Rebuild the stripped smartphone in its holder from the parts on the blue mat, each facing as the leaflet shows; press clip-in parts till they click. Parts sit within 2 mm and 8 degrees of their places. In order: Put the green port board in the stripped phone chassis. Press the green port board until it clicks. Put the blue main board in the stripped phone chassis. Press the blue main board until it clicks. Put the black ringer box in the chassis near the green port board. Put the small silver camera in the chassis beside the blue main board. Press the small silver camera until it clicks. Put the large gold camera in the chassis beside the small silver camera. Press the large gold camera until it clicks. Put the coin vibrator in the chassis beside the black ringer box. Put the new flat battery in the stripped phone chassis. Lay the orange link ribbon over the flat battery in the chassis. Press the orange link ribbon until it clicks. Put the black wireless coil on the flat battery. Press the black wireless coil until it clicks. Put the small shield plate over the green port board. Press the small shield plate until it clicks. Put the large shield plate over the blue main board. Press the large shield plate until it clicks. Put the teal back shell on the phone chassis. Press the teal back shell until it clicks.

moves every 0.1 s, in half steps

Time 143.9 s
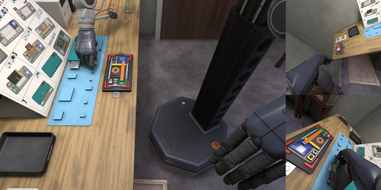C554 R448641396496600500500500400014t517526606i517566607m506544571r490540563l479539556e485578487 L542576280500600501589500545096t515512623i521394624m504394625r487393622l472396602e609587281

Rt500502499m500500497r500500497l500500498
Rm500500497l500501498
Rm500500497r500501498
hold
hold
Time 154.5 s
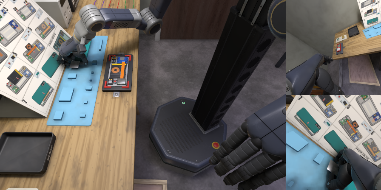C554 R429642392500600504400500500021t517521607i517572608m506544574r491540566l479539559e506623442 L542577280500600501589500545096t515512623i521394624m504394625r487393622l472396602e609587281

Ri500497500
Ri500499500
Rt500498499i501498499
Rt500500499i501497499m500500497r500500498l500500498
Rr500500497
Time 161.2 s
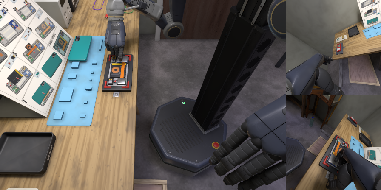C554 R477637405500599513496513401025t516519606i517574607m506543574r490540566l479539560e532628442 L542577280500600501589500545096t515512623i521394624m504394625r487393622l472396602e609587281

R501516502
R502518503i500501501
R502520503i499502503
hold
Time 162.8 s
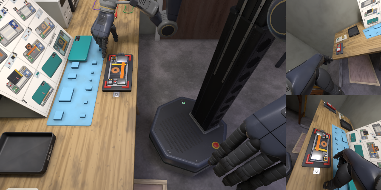C554 R464631409504600508456509411058t516498625i517598626m506543574r490540566l479539560e526628445 L541577280500600501589499545096t515512623i521394624m504394625r487393622l472396602e609587281

R424484532496578505500i498499499
R424486532494578506500i499501499
R423490531497578506500i500503498
R422494529498578508500i500504498
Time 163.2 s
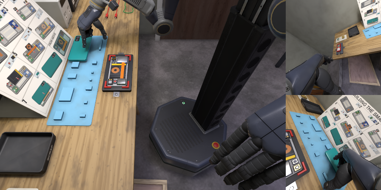C554 R445628416504600502410504458055t515498624i515592627m506543574r490540566l479539560e521627446 L542576280500600501589500545096t515512623i521394624m504394625r487393622l472396602e609587281

R428498528498572508500i500504498e471492510
R441500525500562507500i500504498
R457504518500546504500i500504498
R474506511499528503500i500504498
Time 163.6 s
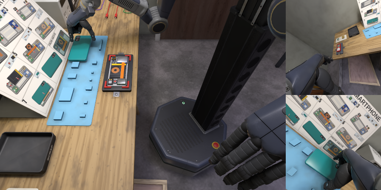C554 R433629420501600500400501498055t515498624i515592627m506543574r490540566l479539560e514625448 L542576280500600501589500545096t515512623i521394624m504394625r487393622l472396602e609587281

R488506507499514503500i500504498
Ri500504498
Ri500504498
R501500502i500504498
Ri500504498
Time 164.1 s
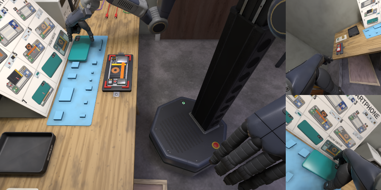C554 R431630421500600500400500502055t515498624i515592627m506543574r490540566l479539560e514625447 L542576280500600501589500545096t515512623i521394624m504394625r487393622l472396602e609587281

Ri500504498
Ri500504498
Ri500504498
Ri500505498
Ri500505498
Ri500505498
Ri500504498
Ri500504498
Ri500504498
Ri500504498
Ri500504498
Ri500504498
Ri500504498
Ri500504498
Ri500504498
Ri500505498
Ri500505498
Ri500505498
Ri500504498
Ri500504498
Ri500504498
Ri500504498
Ri500504498
Ri500504498
Ri500504498
Ri500504498
Ri500504498
Ri500505498
Ri500505498
Ri500505498
Ri500504498
Ri499504498
hold
Ri500504498
Ri500504498
Ri500504498
Ri500504498
Ri500504498
Ri500504498
Ri500505498
Ri500505498
Ri500505498
Ri500504498
Ri500504498
Ri500504498
Ri500504498
Ri500504498
Ri500504498
Ri500504498
Ri500504498
Ri500504498
Ri500505498
Ri500505498
Ri500505498
Ri500504498
Ri500504498
Ri500504498
Ri500504498
Ri500504498
Ri500504498
Ri500504498
Ri500504498
Ri500504498
Ri500505498
Ri500505498
Ri500505498
Ri500504498
R501500502i500504498
R500504500i500504498
R498508497i500504498
R496516493i500504498
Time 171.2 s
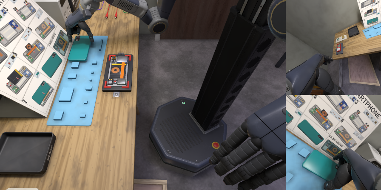C554 R431631420500600500400500501055t515498624i515592627m506543574r490540566l479539560e515625447 L542577280500600501589500545096t515512623i521394624m504394625r487393622l472396602e609587281

R495522491i500504498
R495524491i500504498
R496524493i500504498
R498518497i500504498
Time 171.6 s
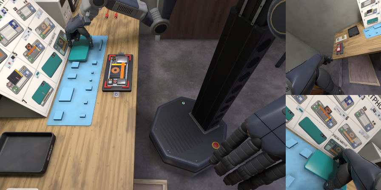C554 R430635419500600500400500501055t515498624i515592627m506543574r490540566l479539560e516626446 L542577280500600501589500545096t515512623i521394624m504394625r487393622l472396602e609587281

R499510498i500504498
R502504499i500505498
Ri500507497
Ri500507496
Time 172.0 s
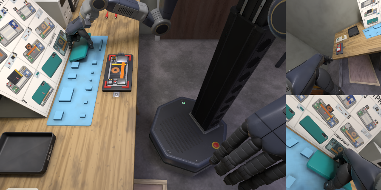C554 R430637418499600500400499501055t515498624i515591628m506543574r490540566l479539560e517626446 L542576280500600501589500545096t515512623i521394624m504394625r487393622l472396602e609587281

Ri500508495
Ri500509494
hold
Ri499505499
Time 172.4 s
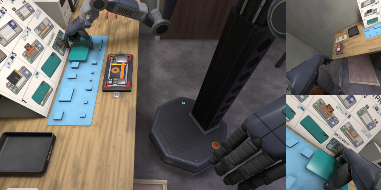C554 R430637418500600500400500501058t515498624i515599622m506543574r490540566l479539560e517626446 L542577280500600501589499545096t515512623i521394624m504394625r487393622l472396602e609588281

hold
R499500503i500500502
Rt500506500i500487497
Rt501509495i501485494
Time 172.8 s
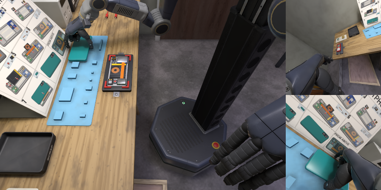C554 R430637418499600500400499501059t515498624i515600623m506543574r490540566l479539560e517626446 L542577280500600501589500545096t515512623i521394624m504394625r487393622l472396602e609587281

Rt500511490i500487494
Rt500509495i500494502
Rt500506504i501488504m500500498r500500498l500500498
Rt500508507i502479503m500500497r500500497
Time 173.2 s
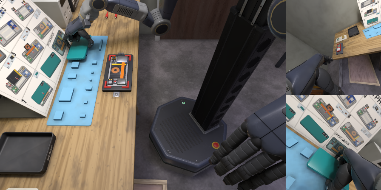C554 R429637418500600500400500501050t515503620i515592621m506543574r490540565l479539559e517626446 L542577280500600501589499545096t515512623i521394624m504394625r487393622l472396602e609587281

Rt501513505i502480500m500500497l501500497
Rt501521501i501483496m500500497r500500497
Rt501523500i501486495m500500497r500500497l501500498
Rt501520500m500500497r500500497l500500498
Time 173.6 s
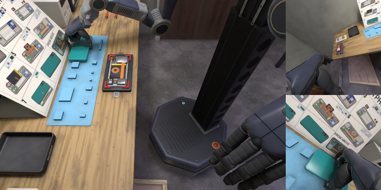C554 R429637418500600500400500501050t515501624i515588620m506544570r490540562l479539556e517626446 L542577280500600501589500545096t515512623i521394624m504394625r487393622l472396602e609587281

hold
R501496502t500518500i501483498m500500497r500500497l500500498
R501494502
R504486500m500500497r500501498l500501498
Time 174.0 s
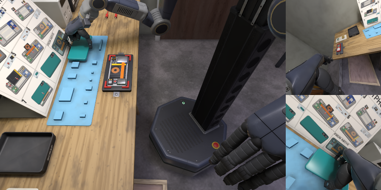C554 R429637418500600500400500501050t515502624i515589619m506544566r491540559l479540554e517626446 L542577280500600501589500545096t515512623i521394624m504394625r487393622l472396602e609587281

R510474497
R525464483m500501498r499501499l500501498
R550462462
R575468443m500501498r499501499l500501499
